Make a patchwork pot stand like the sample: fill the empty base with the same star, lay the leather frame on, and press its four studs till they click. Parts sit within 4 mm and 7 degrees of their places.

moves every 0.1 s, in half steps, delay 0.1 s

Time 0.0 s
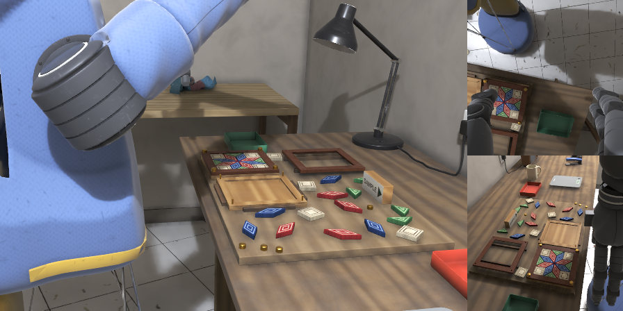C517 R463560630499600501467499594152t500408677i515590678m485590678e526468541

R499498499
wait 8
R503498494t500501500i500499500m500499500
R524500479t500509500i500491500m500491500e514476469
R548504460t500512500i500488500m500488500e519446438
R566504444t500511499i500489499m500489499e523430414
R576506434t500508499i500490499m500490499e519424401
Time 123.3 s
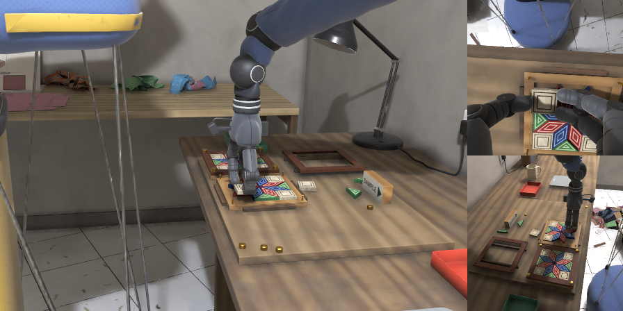C517 R509610538500600500482500598033t500470659i515526660m485526660e581482469

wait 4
R497498503
hold
hold
hold
R494510500
R493518499503498500500
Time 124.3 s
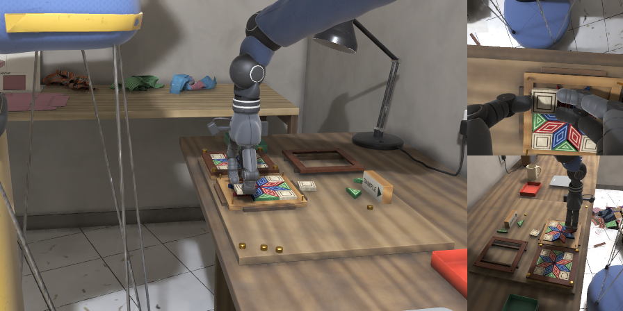C517 R509610538500600500482500598033t500470659i515526660m485526660e581482469

R494516500
R499510501
R500506503
R497504503
hold
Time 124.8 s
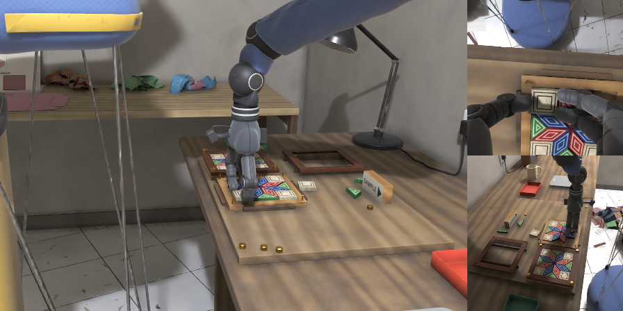C517 R509614538500600501481499598033t500470659i515526660m485526660e580485468

R497498500
hold
hold
Rt500504498i500496499m500496499
Rt500501500i500499500m500499500
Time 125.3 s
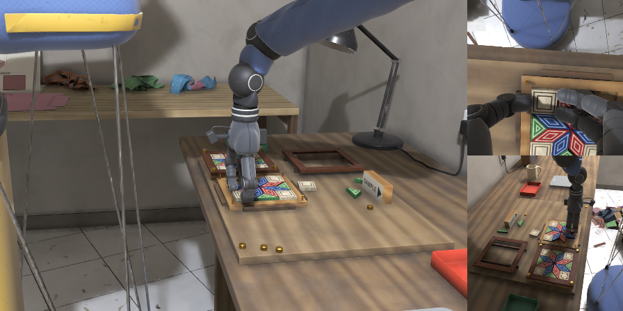C517 R509614538500600501481499598033t500470659i515526660m485526660e580485467

Rt500499500i500501500m500501500
Rt500498500i500503500m500503500
Rt500496500i500504500m500504500
Rt500498500
hold
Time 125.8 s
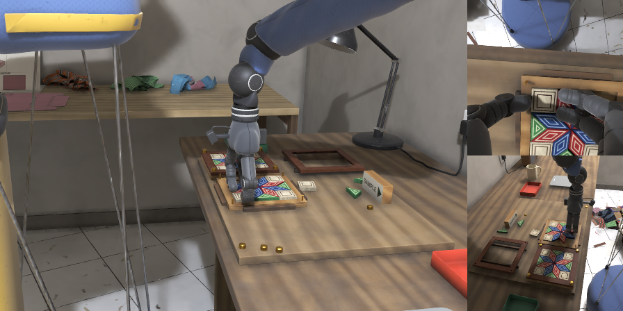C517 R509614538500600501481499598038t500468659i515529660m485529661e580485468

Rt500501500
R500496503
R514482511500502500500
R533470524500506500500e510468501
R567474546499510499500e511462506
R594486564497512500500e509468506
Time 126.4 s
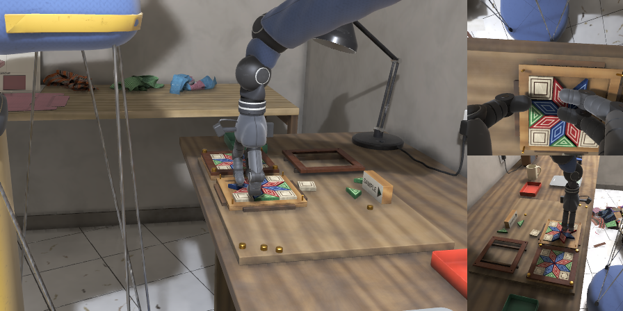C517 R514610542500600501484499599039t500468659i515530661m485530661e581482468

R611494573499514501500e507474501
R609498574500514500500e504480510
R597500564501514499500e500488517
R581502555501512499500
R551504534
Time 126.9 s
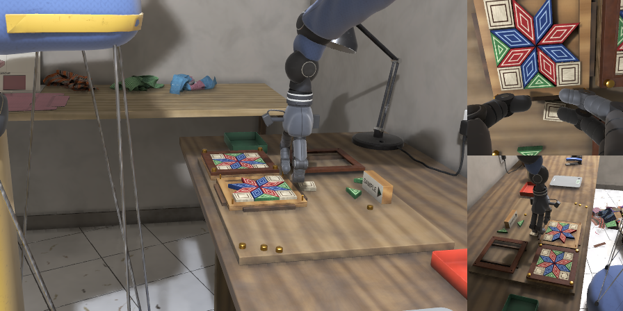C517 R543610560499600500497500600039t500468659i515530661m485530661e582475472

R526502520500504497500
R510500510
R504500507
R504500504
R501500504
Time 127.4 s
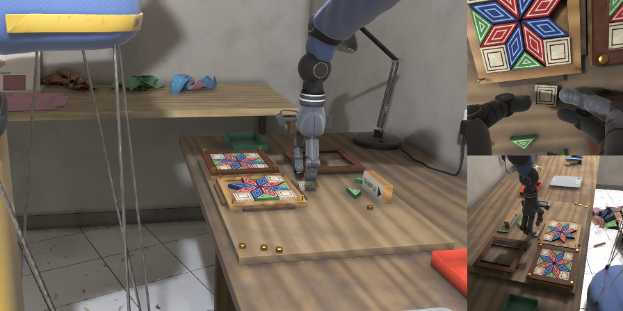C517 R549611564500600500499500600039t500468659i515530661m485530661e582475474

hold
hold
hold
R497512500t500498500i500502500m500502500
R497526500
R497528500500502500500
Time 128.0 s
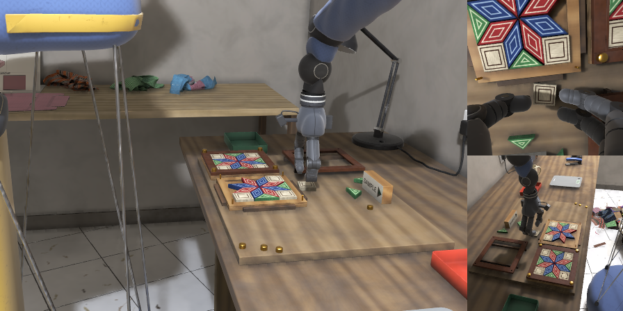C517 R550612564500600500499500600040t500468659i515530661m485530661e581476474

R499520501
R497510500500500500500
R497502500
hold
hold
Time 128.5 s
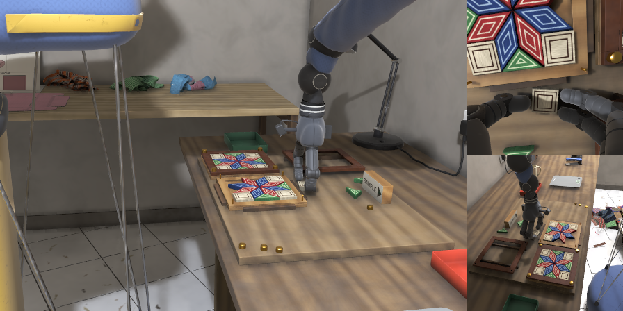C517 R549617564500600500500500600042t500467659i515532661m485532661e580480475

Rt500507500i500494500m500494500
hold
Ri500494500m500494500
Rt500498499i500499499m500499499
Rt500500499i500498499m500498499
Rt500503498i500497498m500497498
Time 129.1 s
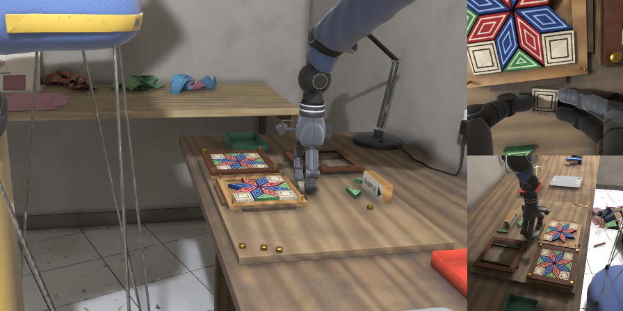C517 R549617564500600500500500600034t500470659i515527660m485527660e580480474

Rt500504498i500497498m500497498
hold
R496488501500496500500t500505498i500496499m500496499
R493470501500488500500e507474501
R483462500500466500500e509462508
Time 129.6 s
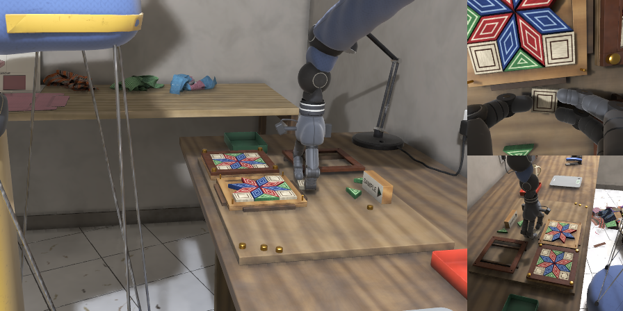C517 R549616564500600500498500600033t500470659i515526660m485526660e580479474

R467468499500436500500e506460520
R456478499500416500500e503460531
R453484502500408500500e500462537
R455488500499404501500e497464540
R453490499499404501500e497464537
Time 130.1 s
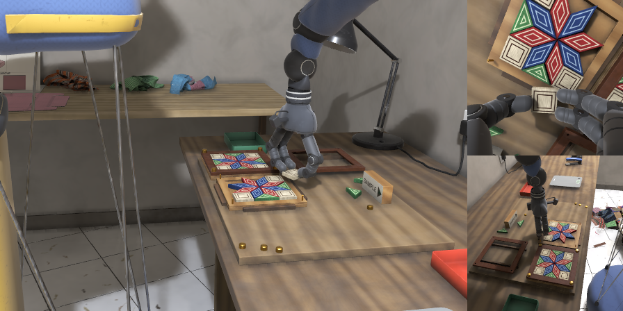C517 R540609564500600500434500576033t500470659i515526660m485526660e582468481

R452492498499404501500e495464542
R453492499500404500500e492464545
R453492499500404500500e490466544
R453494499499404501500e489468545
R452496498499404501500e486468548
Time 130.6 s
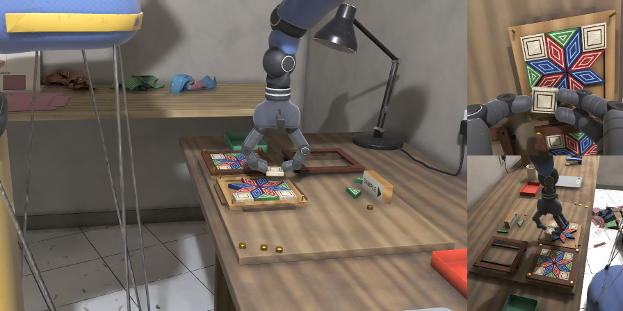C517 R528608564500600500400500494033t500470659i515526660m485526660e580458493

R453496499500402500500e485466550
R452498500500404500500e481468554
R453500499499404501500e479472552
R453498499499404501500e475474554
R453500499499404501500e476472553
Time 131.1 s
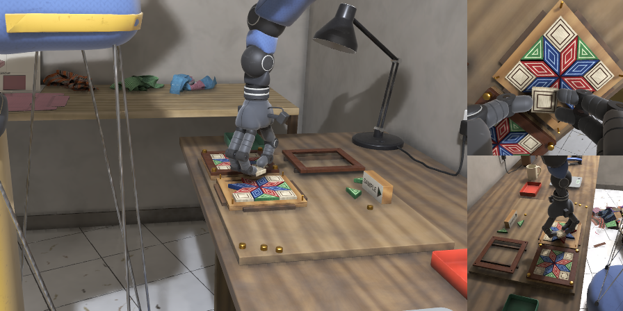C517 R515608563500600500445500417033t500470659i515526660m485526660e575449508

R458502500500412500500e485494533
R463504500501426501500e503540489
R472506497499444501500e514562466
R484504499500466500500e510546473
R490504501500484500500e506530483
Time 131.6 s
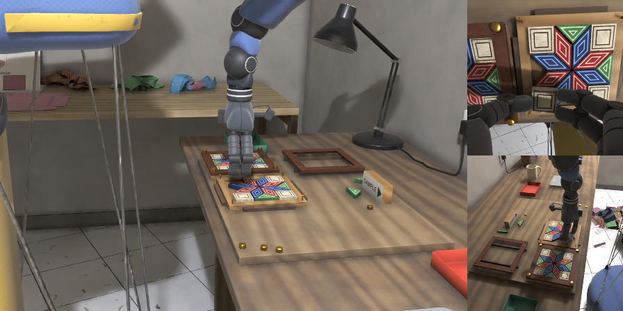C517 R506609563500600500511500401033t500470659i515526660m485526660e572453513

R493502501500492500500e507524482
R493500501500494500500e504522484
Re501510493
hold
R497500500
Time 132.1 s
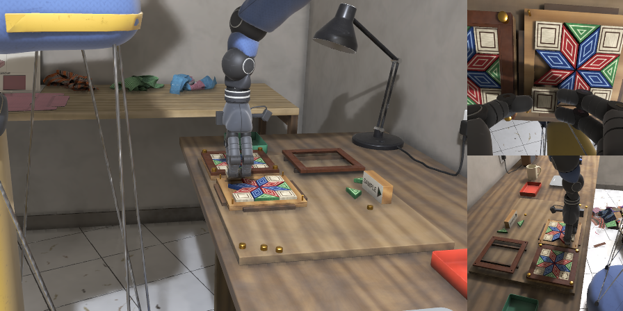C517 R505610563500600500518500402033t500470659i515526660m485526660e573458510

hold
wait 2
R496508501501498499500e501520490
R494518503e504536482
R496518501501500499500e505538477
R500510500e507534473
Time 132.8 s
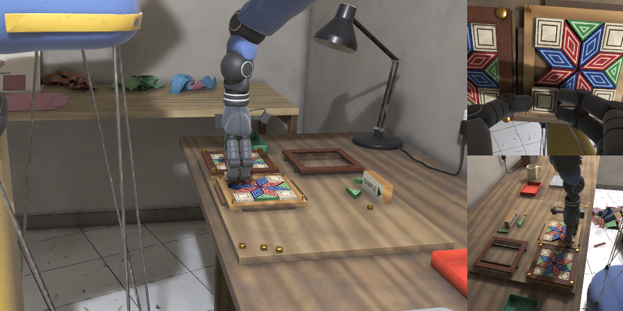C517 R504612563500600501518501402033t500470659i515526660m485526660e573462508

R500506500
hold
R497502500
R497500500
hold
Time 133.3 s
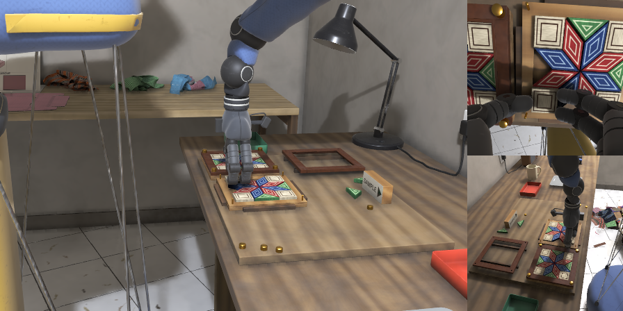C517 R505614563501600501518501402033t500470659i515526660m485526660e574467505

hold
Rt500503499i500498499m500498499
Rt500499500i500499500m500499500
Rt500498500i500502500m500502500
Rt500497500i500503500m500503500
Rt500498500i500504500m500504500
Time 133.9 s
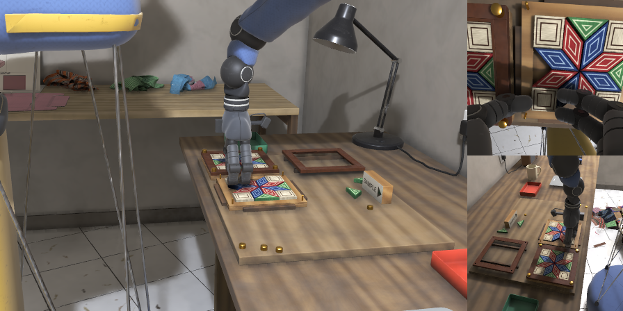C517 R505614563501600501518501402035t500469659i515527660m485527660e574467505

hold
hold
hold
R499484501
R499456501
R499446501t500501500
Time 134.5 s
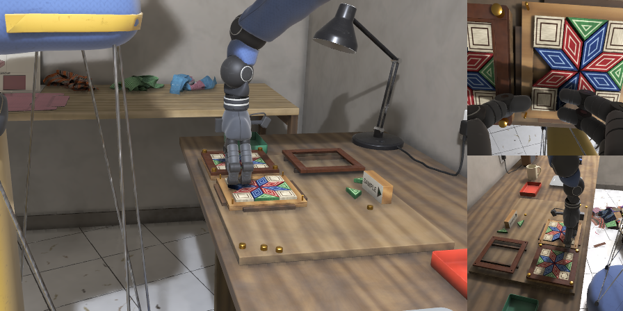C517 R505613563501600501518501402039t500468659i515530660m485530660e574466505

R497458503499500501500
R496476501
R499484501497500500500
R499490501
R499494501
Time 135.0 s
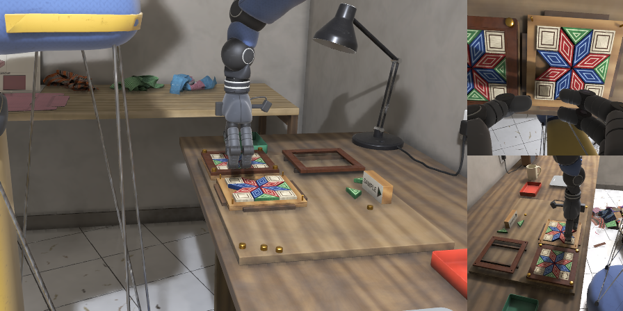C517 R505603563500600500518500402038t500469659i515530660m485530660e575459505

R497496500
hold
hold
hold
R527496504497512500500t500494503i500508506m500508506
R558492509494526500500t500490511i500512515m500512515
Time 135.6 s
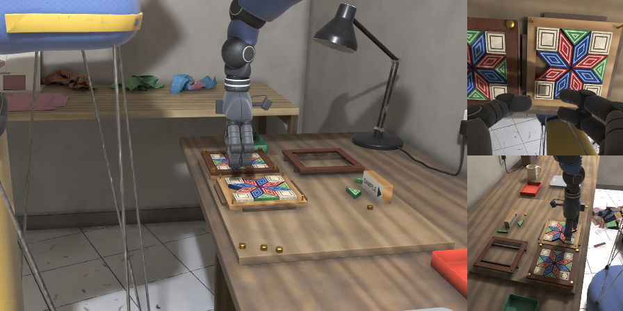C517 R505603563500600500518500402038t500469659i515530660m485530660e575459505

R575492509493532499500t500487515e515484470
R578496509493534499500e511484477
R581496512492536500500i500504503m500504503e511492474
R582496511492536500500t500498502i500503502m500503502e511498472
R582498511492534500500t500500499e508502477
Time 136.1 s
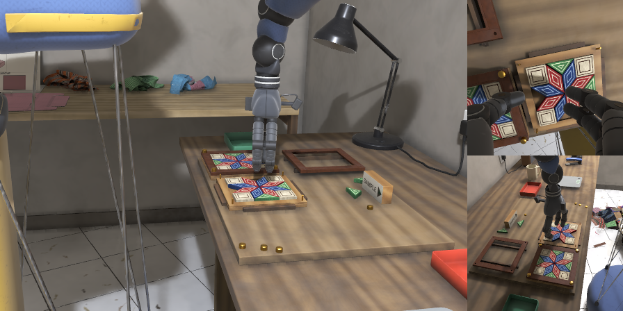C517 R524602565499600494489494401066t500455675i515543675m485543675e578456499

R581498512493534501500t500499500e508500477
R581498512493536501500
R582496511493536501500
R581498509493534501500
R581498509493534501500
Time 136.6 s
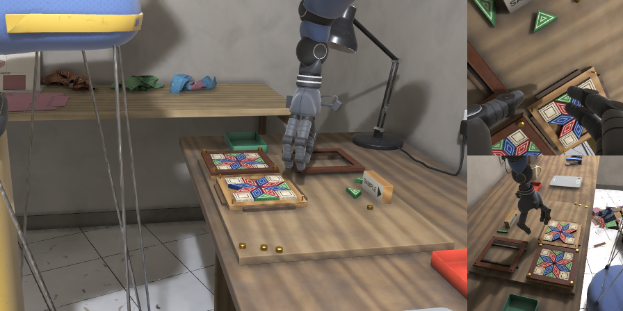C517 R547602567493599488457486411070t500453675i515545677m485545677e580456493

R579500511494534503500
R581500509494534503500
R581500509494534503500
R581500512494536503500
R576500511496534504500
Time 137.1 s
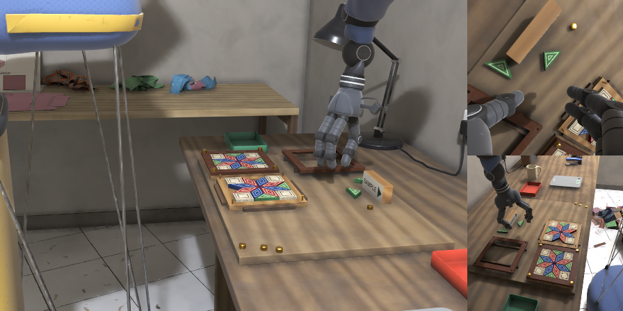C517 R570602570485598485432479430070t500453675i515545677m485545677e581460491

R572502509497530503500
R551502505499522501500e494512517
R525502503499512501500
R511500503499506499500
R506500503
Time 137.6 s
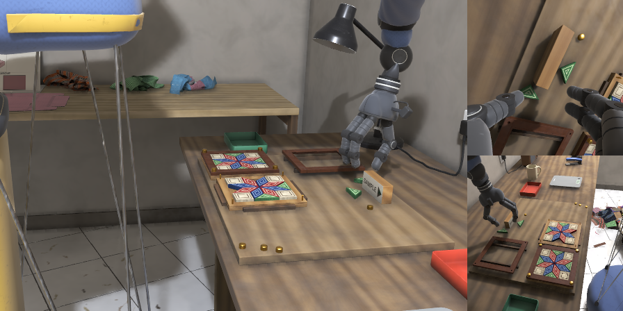C517 R586603571477596487418474449070t500453675i515545677m485545677e579463493

hold
R500498500500502500500
hold
hold
hold
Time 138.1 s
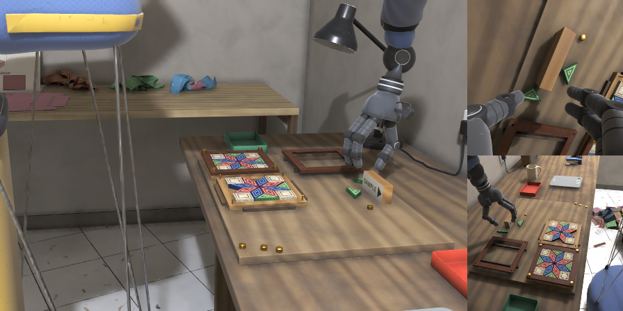C517 R588604571477596487417474451070t500453675i515545677m485545677e579463493

R497516503
R496534501
R496534501
R497524500
R494516500
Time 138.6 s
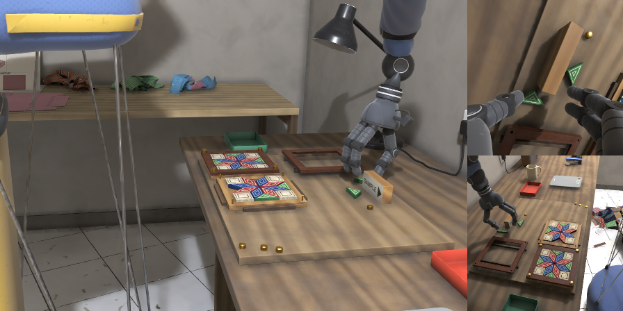C517 R587609572477596487417473451070t500453675i515545677m485545677e578467495

R492508500
R484502502
R479502502
R473502502
R469502503
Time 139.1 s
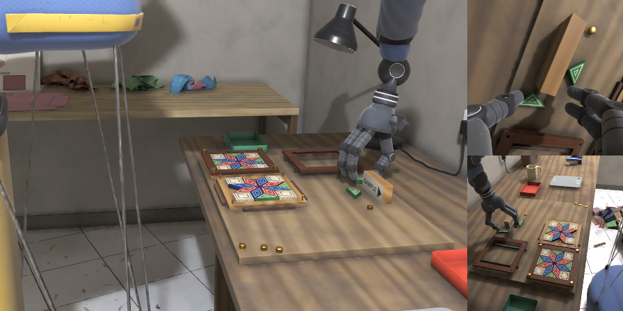C517 R585612572478597487416475451070t500452675i515545677m485545677e577469495

R467502502
R466502503
R466502503t500502500
R465502502
R466502500
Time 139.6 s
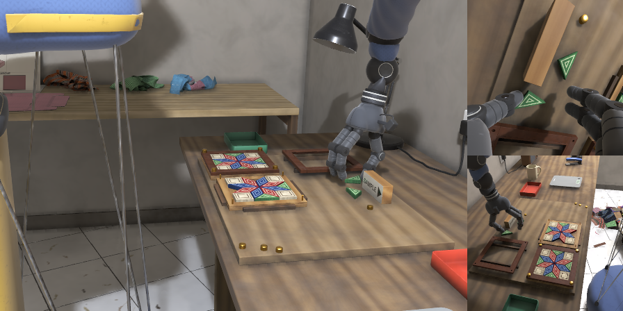C517 R578612572479597487416475451071t500452675i515545677m485545677e578469493

R467502502
R467502502t500503500
R466502503
R465502502
R467500502
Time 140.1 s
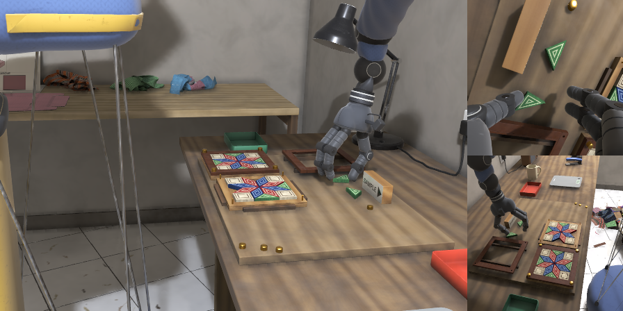C517 R571612573478597487416475451070t500453675i515545677m485545677e578470492

R473498502
R480492500
R489480500
R497470500t500499500
R499466501
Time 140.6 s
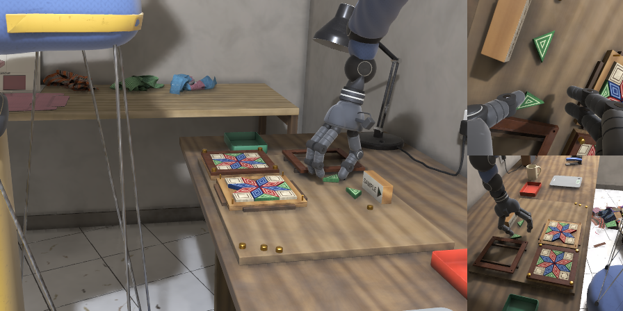C517 R565610573478597487417474451068t500455675i515545677m485545677e578470492

R499468501t500498500
R499478501
hold
hold
hold
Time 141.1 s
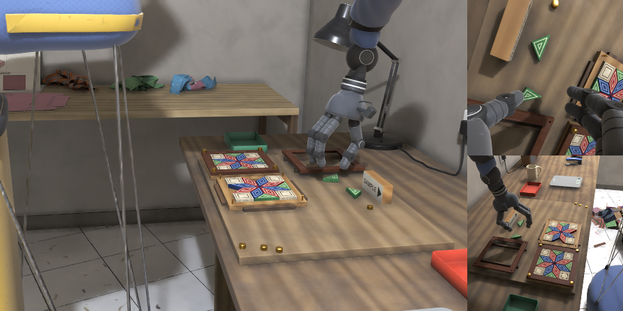C517 R566604573477597487417474451070t500453675i515545677m485545677e579466491

R479492510500510500500
R459488522500520500500e497508503
R452490526499524499500
R455494526499522499500
R468500519500516500500
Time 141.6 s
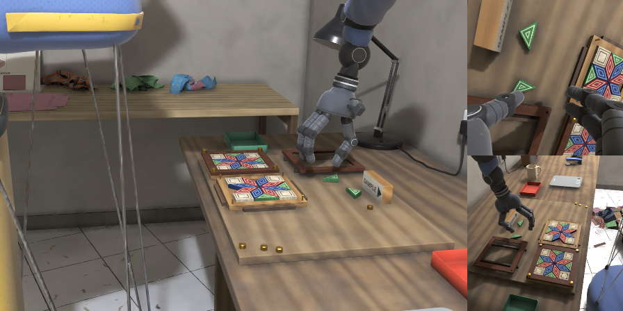C517 R559603577476597489411474462070t500453675i515545677m485545677e579468491

R483502511501508501500
R490502504501504501500
R493502501
R496500501500502500500
R496498501
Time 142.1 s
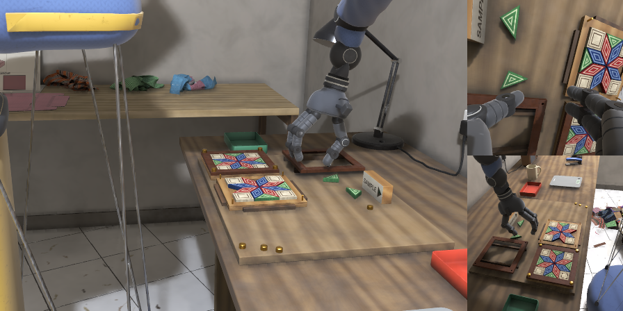C517 R554603580475596492409474469070t500453675i515545677m485545677e578471490

hold
hold
hold
R499518501
R499534501
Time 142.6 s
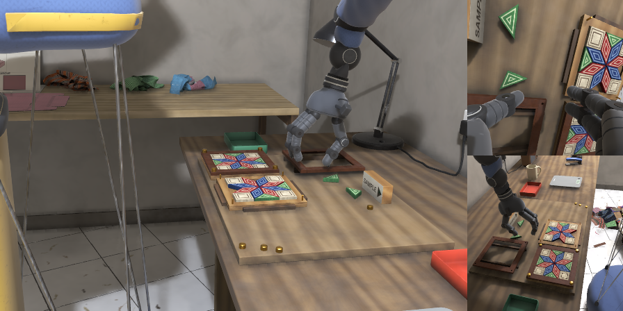C517 R554604580475596492408474470070t500453675i515545677m485545677e578471490

R496534501
R497524500
R499516496
R500508489
R503502480
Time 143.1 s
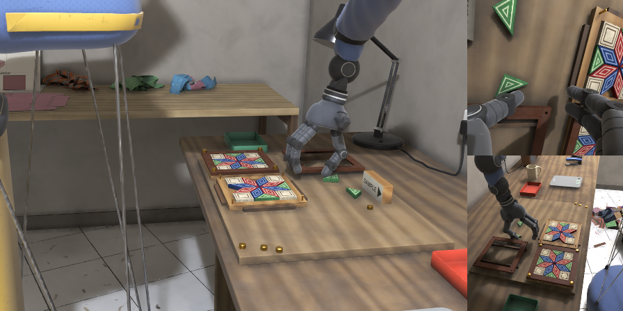C517 R554611579475596492408473470070t500453675i515545677m485545677e577476492

R504502473
R503498475
R501492482
R500482492
R497472500
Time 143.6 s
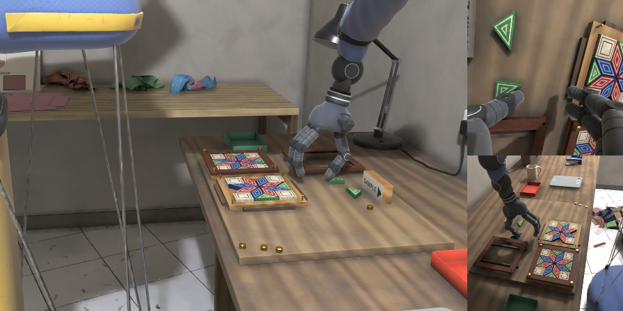C517 R555611574475597492408474470070t500453675i515545677m485545677e579475486

R497466503
R497466503
R497478500
hold
hold
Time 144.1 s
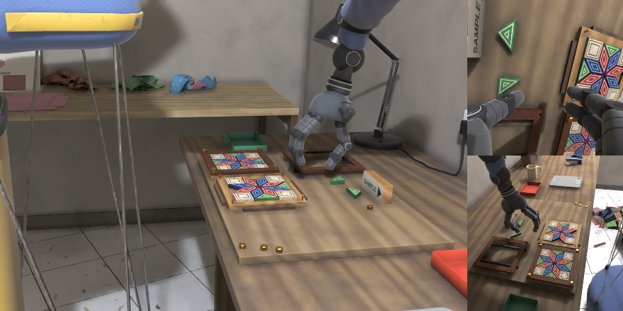C517 R555604574475597492408474470070t500453675i515545677m485545677e580471484

R499498501
R503496503
R527490513
R548488522e496484527
R544492521
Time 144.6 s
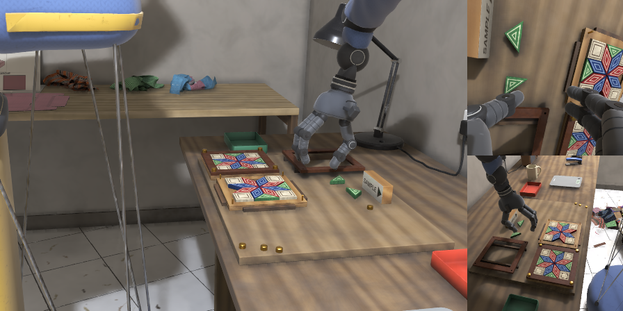C517 R560603575475596492408474470070t500453675i515545677m485545677e580471485

R526500514
R514502508500500497500
R507500504
R503500503
R501500501
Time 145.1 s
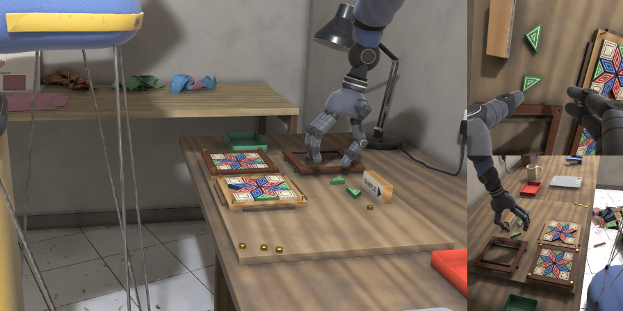C517 R566603578475597492408474470070t500453675i515545677m485545677e579469490

R500498503
hold
hold
hold
R497516500
R496534501
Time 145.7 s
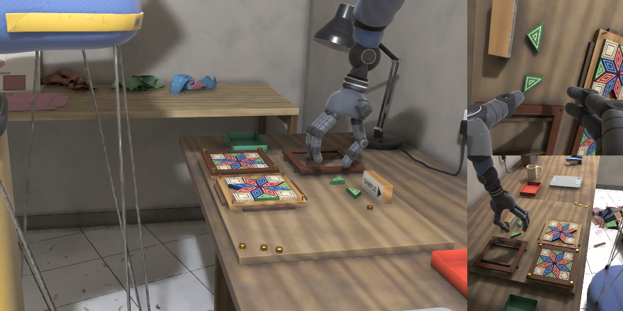C517 R566603578476597492408474470070t500453675i515545677m485545677e579469490

R496534501
R499522501
R496514499
R491512497
R484506493
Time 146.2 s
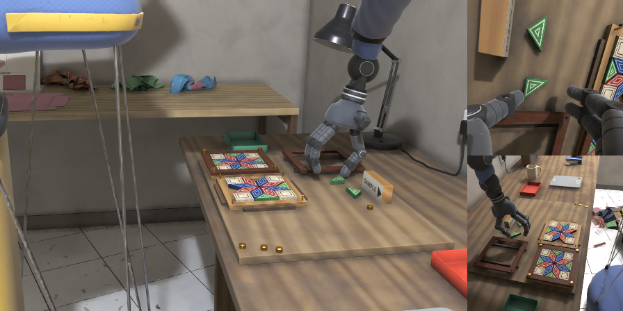C517 R566611578475597492408474470070t500453675i515545677m485545677e577474492

R479500490
R480496492
R486488494t500502500
R493478499t500501500
R499472501
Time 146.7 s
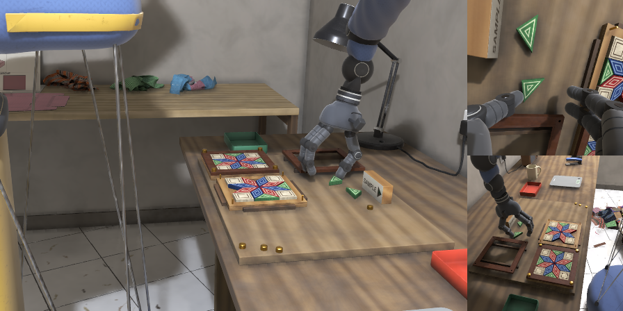C517 R562611576476597492408475470070t500453675i515545677m485545677e578474489

R499468501
R499470501
R499480501
hold
hold
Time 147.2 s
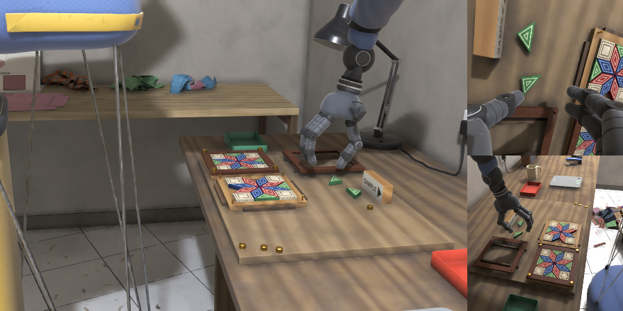C517 R563604577476597492408475470070t500453675i515545677m485545677e579470488

hold
R500490500501484499500t500506492i500492487m500492487
R500482500501464496500t500511486i500488483m500488483
R500480503501450496500t500511486i500489487m500489487e495458542
R500482503503440494500t500508491i500490495m500490495e493454547
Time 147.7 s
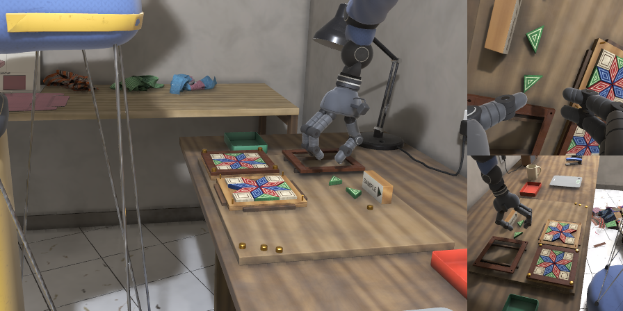C517 R563602576479597489415476454050t500462665i515534663m485534663e579467490

R503486500506430494500i500490499m500490499e493454544
R504488499506422494500t500503498i500494499m500494499
R503492497507416496500t500504500i500494499m500494499
R504494499508412497500t500506501i500496500m500496500
R506494497508408497500t500507501
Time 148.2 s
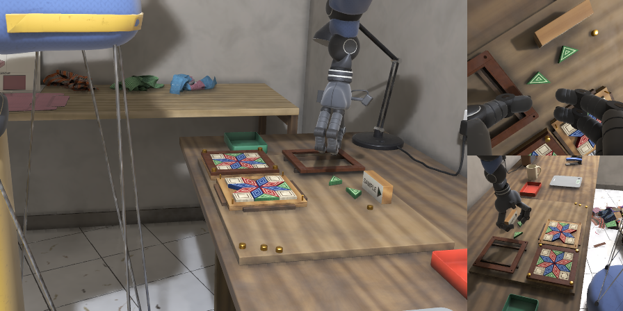C517 R565600576494599485466483407030t500470658i515523660m485523660e578453500

R506496497510406499500t500505500
R504500499510408501500t500504500i500499500m500499500e500456503
R506500497511410503500t500500499i500498499m500498499
R504500496510412504500t500501500i500499500m500499500
R507496496509418506500t500501500
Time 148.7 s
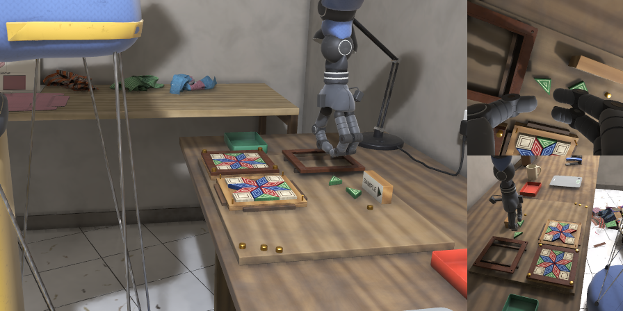C517 R567600575504600494550493414021t500476658i515521660m485521660e578441502

R503502497504428507500e511504477
R506500500504436507500e518532459
R504502499503446506500
R501508499503458503500e507514487
R500522503501478501500
